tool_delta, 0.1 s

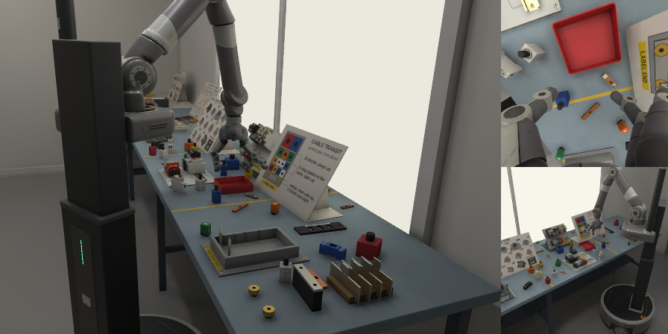R -54 483 1600, 0 100 1, 100 0 6, 97, tips 0 -61 176, 30 125 157, 0 59 178, -30 125 157. Base. Camera 608, 1 29 96, 100 -3 0

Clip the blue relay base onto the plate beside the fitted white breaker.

R448531501500500509499t500500500i500500501m500500500r500500500 B500500500
